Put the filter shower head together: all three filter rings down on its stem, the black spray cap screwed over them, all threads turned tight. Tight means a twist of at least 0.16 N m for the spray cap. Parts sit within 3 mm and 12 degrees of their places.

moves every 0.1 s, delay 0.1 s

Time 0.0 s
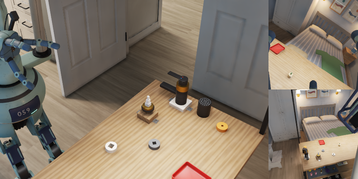C540 R431640449587518455454501411142t500418647i571541647m429541647e367593556

hold
B504503500
B514510500
B526518500
B536524500
B539526500
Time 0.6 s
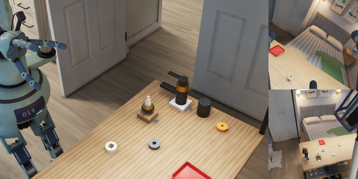C540 R439640447587518455454501411142t500418647i571541647m429541647e374593555

B535524500
B526518500
B513509500
hold
hold
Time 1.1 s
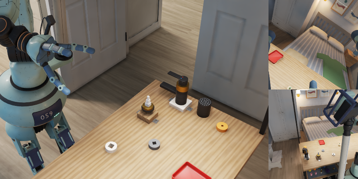C540 R458640443587518455454501411142t500418647i571541647m429541647e393593551

hold
hold
hold
hold
hold
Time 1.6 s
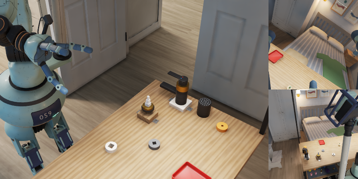C540 R456640443587518455454501411142t500418647i571541647m429541647e392593551

R506507497502498503500t500508500i493496500m507496500
R514516494504496508500t500512500i490494500m510494500
R520524492505495513500t500511500i490494500m510494500
R523530492504494517500t500509499i491495499m509495499
R523532494503494520500t500506500i491495500m509495500
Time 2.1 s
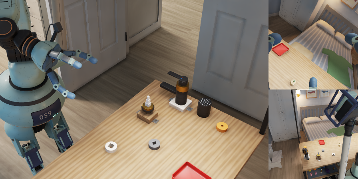C540 R463648441586533461459500409124t500430647i560535647m440535647e392592545

R521532497501494521500t500505500i490495500m510495500
R519532499498495523500t500505500i490494500m510494500
R518533502495495524500t500507500i490494500m510494500
R516535505491495524500t500508500i490494500m510494500
R514538507487495525500t500508500i490494500m510494500
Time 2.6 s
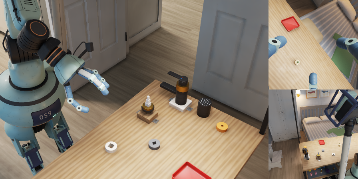C540 R473667440569565467473481406096t500440647i546527647m454527647e394593533

R512540510484493523500t500508500i496498500m504498500
R510541512482491520500t500508500i496498500m504498500
R507542515482490515500t500509500i497498500m503498500
R505541517482488511500t500505500i499500500m501500500
R502542518484487508500t500506499i490494498m510494498
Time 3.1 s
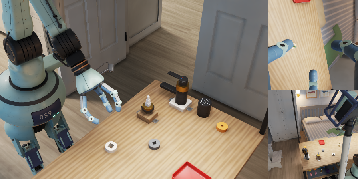C540 R479690446550573453500446416075t500452647i538522647m462522647e398593528

R500540519487487506500t500502500i499499500m501499500
R498541520490485503500t500508499i490494498m510494498
R497542522493483501500t500502501i503502501m497502501
R496544524498482499500t500501500
R494543524504483496500
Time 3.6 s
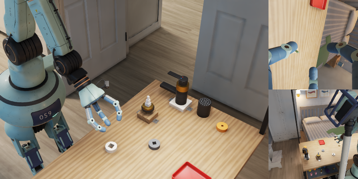C540 R479712458558567454526431432062t500459647i533519646m467519646e407596520

R492543525510485494500
R492541524514487494500
R491542524517489495500
R490542524520490496500
R490540523518493497500
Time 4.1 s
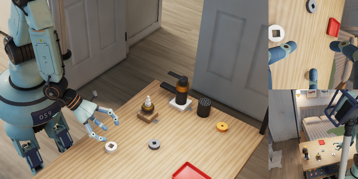C540 R475736473573567487537445425069t500457646i537521647m463521647e418607500

R490537522515496500500
R492531518511498503500
R494523513507499503500
R496513508503499502500
R498506503
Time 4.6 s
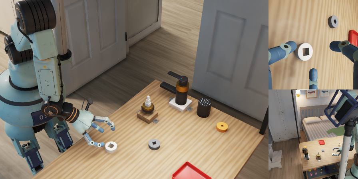C540 R471752483572569506542463417069t500457646i537521647m463521647e425622483

hold
hold
R502500499
R509506497
R516513495
